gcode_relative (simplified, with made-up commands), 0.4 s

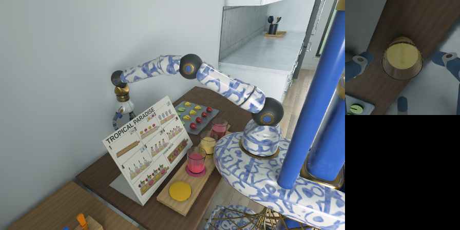R 655 169 137, 0 0 -100, 100 0 0, 98, tips 0 -57 147, 49 28 147, -49 28 147. Base. Camera 2 724 691, 48 -71 -52, -84 -54 -4

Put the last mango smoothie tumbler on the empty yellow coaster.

G91 G1 X-0.9 Y0.4 Z-34.2 A0.0 B0.0 C0.0 S98.1
